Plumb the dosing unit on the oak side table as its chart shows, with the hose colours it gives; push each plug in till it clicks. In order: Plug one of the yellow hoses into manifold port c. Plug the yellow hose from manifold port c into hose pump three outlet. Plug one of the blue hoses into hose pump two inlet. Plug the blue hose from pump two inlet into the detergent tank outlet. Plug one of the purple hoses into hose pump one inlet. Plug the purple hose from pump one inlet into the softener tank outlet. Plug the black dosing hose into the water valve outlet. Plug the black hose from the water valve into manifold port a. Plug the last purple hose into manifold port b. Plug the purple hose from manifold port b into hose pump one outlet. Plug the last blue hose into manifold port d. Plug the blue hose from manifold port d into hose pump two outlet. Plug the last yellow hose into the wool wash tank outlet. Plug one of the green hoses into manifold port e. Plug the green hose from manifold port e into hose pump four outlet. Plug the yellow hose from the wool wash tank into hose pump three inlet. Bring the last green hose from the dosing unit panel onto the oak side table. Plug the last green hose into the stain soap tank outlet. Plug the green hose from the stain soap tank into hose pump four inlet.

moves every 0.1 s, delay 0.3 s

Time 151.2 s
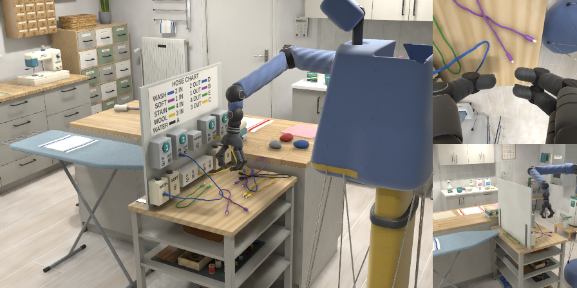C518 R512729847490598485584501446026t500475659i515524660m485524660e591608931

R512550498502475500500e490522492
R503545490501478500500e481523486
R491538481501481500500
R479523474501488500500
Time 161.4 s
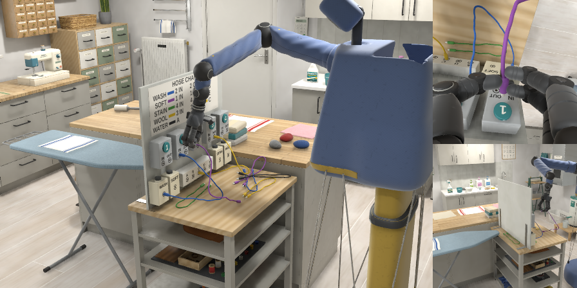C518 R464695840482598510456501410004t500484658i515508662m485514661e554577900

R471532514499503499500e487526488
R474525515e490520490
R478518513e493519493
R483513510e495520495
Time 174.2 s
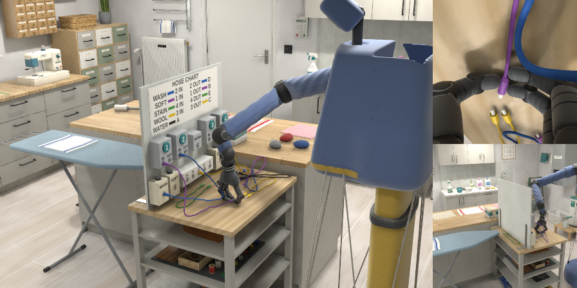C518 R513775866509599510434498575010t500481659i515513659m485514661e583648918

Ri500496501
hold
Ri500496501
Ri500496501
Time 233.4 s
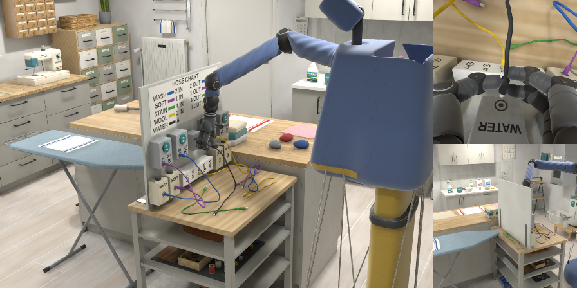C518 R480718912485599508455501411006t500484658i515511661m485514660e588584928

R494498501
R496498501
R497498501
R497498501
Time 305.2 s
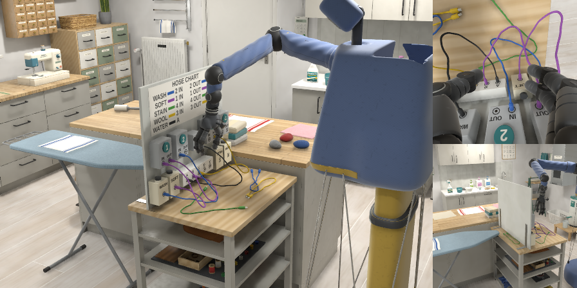C518 R489701863488599509428498431074t500451676i515548678m485548678e578578921

R540507535500515499500e538508521
R540507534500514499500e541508521
R539507534501514499500e540509519
R539506534501515499500e542508518
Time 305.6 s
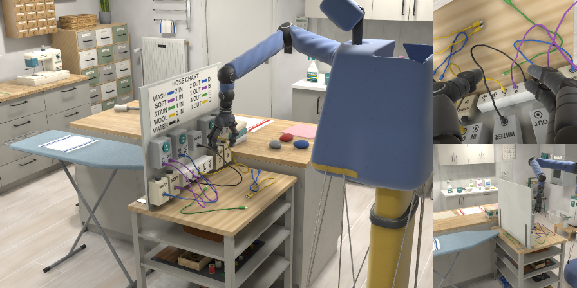C518 R507704879492599511414499449075t500451677i515548678m485548678e594578931

R539507535500515499500e544509517
R539508535500514500500e545509515
R538510535501514500500
R536515535501515499500
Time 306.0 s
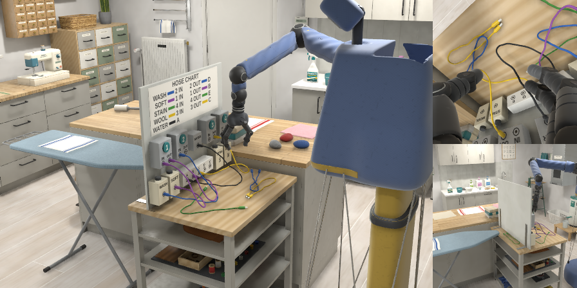C518 R522707893495599512406500466075t500451677i515548678m485548678e608580937

R532520536500515499500
R528525535500514500500
R525529535501513500500
R523533534501513500500
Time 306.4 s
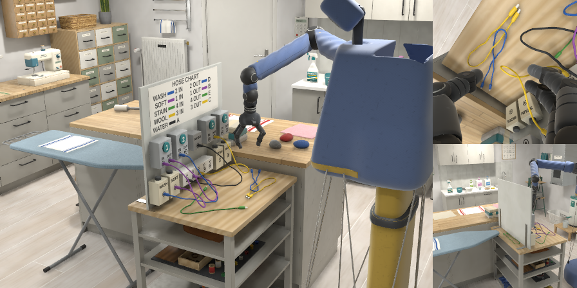C518 R540714911499599513401500490075t500451677i515548678m485548678e630587944

R520535533501513500500
R518535531501512500500
R517534529501511500500
R513527523500509500500
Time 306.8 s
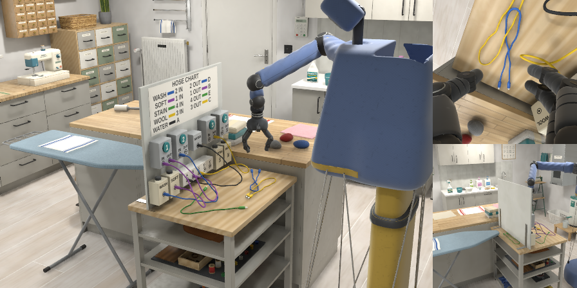C518 R550728927502599513401500510075t500451677i515548678m485548678e641596946

R510518516500507501500e506509500
R506509508
hold
R500498498501500500500
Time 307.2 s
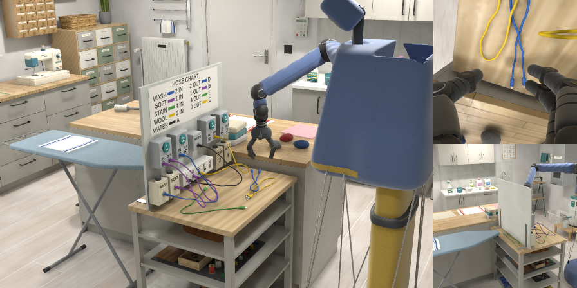C518 R557742939504599512403501525075t500451677i515548678m485548678e644602946

hold
hold
R500510498500500504500
R499523496500500508500
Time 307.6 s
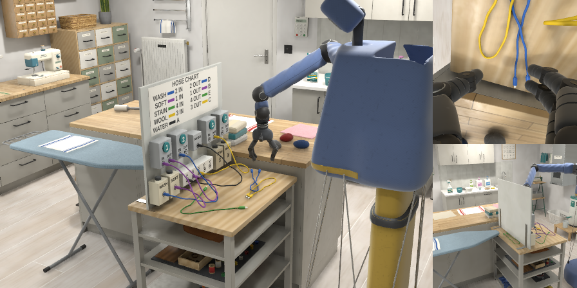C518 R558743940504599513404500527075t500451677i515548678m485548678e645602946

R500536495501500511500
R498542494501500513500e520523500
R499538495500500511500
R500529497500499507500
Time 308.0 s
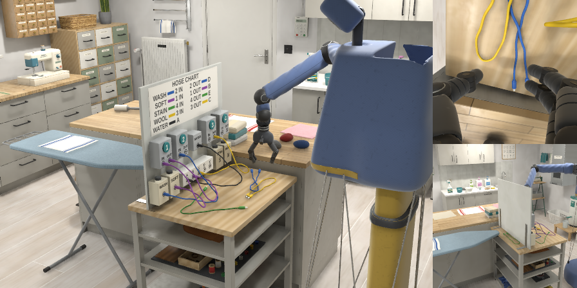C518 R557748940499599513404495527075t500451677i515548678m485548678e648605947

R503519501
R507510506
R513503510
R518500512
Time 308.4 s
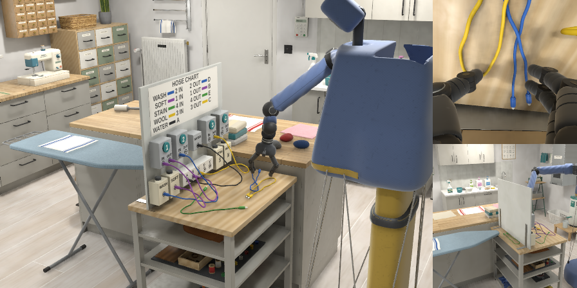C518 R556765939486598513405483527075t500450677i515548678m485548678e652613946

R521499512
R522499511
R523499511e528505498
R523499512
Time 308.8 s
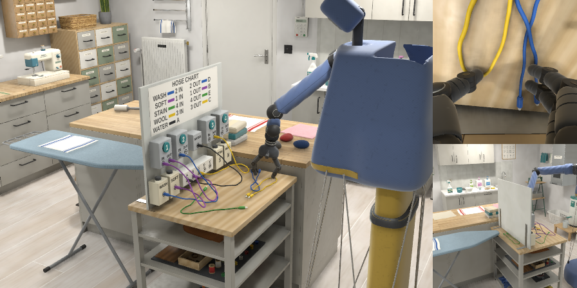C518 R562768943485598513405482526074t500451676i515548678m485548678e660615946

R523499511
R521497510t500498500
R512486505
R498473501501499499500
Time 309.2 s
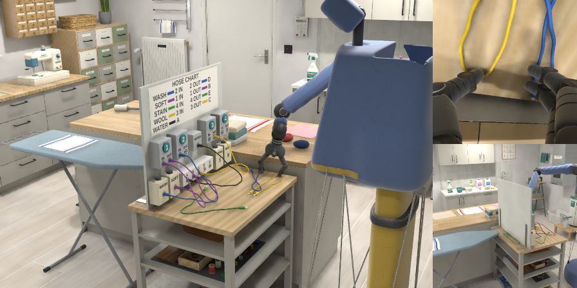C518 R570768948485598513405482526074t500452676i515548678m485548678e669616946

R478467499501494496500
R463468500501489492500e454487506
R455471501502487489500t500501500
R455473501502487489500
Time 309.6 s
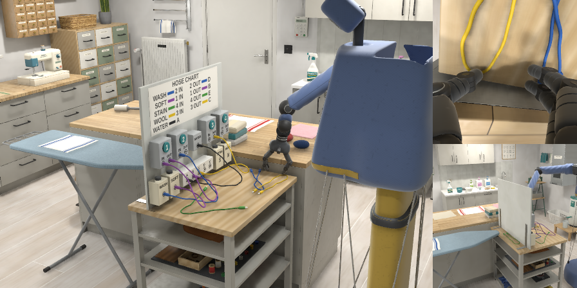C518 R575763951485598513405482526075t500450676i515548678m485548678e676613945

R464478500501489491500
R475483500501492493500
R488489500501496496500
R496495499
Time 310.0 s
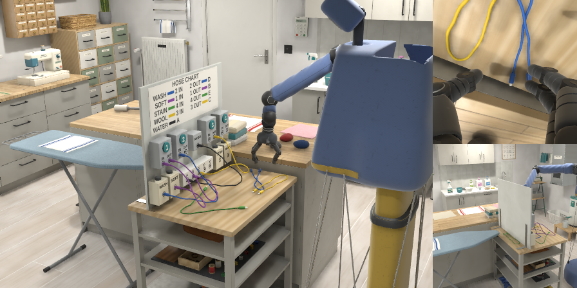C518 R557750952496599513400495506075t500450676i515548678m485548678e651607947

hold
hold
hold
hold
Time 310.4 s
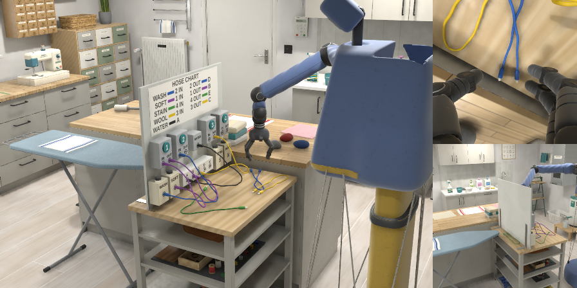C518 R552746952500599514400500501075t500451676i515548678m485548678e645606946

R493506504500498503500
R484515510500495506500
R477524516500493509500e496515499
R472528518499492512500e498516499
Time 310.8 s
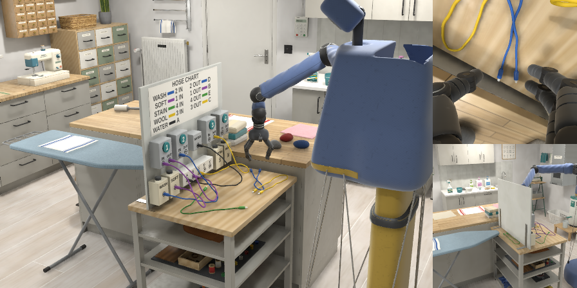C518 R551747952500599514400499501075t500451676i515548678m485548678e645607946

R474529517499492512500
R479526514500493510500
R487521507501496507500
R493516501
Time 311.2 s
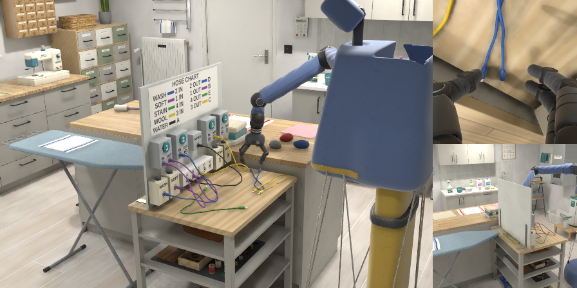C518 R541758960486598512401487491075t500451676i515548678m485548678e643613946

R489508498
R484502497
R481499497e480504497
R482499497e481503497
